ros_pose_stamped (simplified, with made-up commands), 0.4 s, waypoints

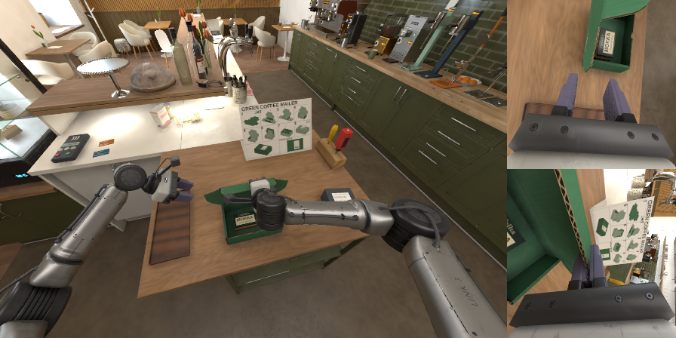R 584 -35 1136, 84 16 -52, 51 8 86, 2. L 582 196 1126, 11 -71 -70, -99 -16 0, 39. Base. Head -4 49. Camera 238 -6 1618, 66 -5 -75, -7 -100 0
right_pose: {position: {x: 0.5839, y: -0.0352, z: 1.1359}, orientation: {x: 0.560, y: 0.667, z: 0.382, w: 0.309}}
right_gripper: {position: 0.0022}
left_pose: {position: {x: 0.5818, y: 0.1965, z: 1.1264}, orientation: {x: 0.702, y: -0.596, z: 0.295, w: 0.253}}
left_gripper: {position: 0.0395}
base: {forward: 0.0000, left: 0.0000, turn_left: 0.000}
head: {pan: -0.074, tilt: 0.848}

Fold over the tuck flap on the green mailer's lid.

right_pose: {position: {x: 0.5837, y: -0.0351, z: 1.1362}, orientation: {x: 0.565, y: 0.673, z: 0.372, w: 0.299}}
right_gripper: {position: 0.0302}
left_pose: {position: {x: 0.5815, y: 0.1968, z: 1.1261}, orientation: {x: 0.704, y: -0.598, z: 0.291, w: 0.250}}
base: {forward: 0.0001, left: -0.0002, turn_left: -0.001}
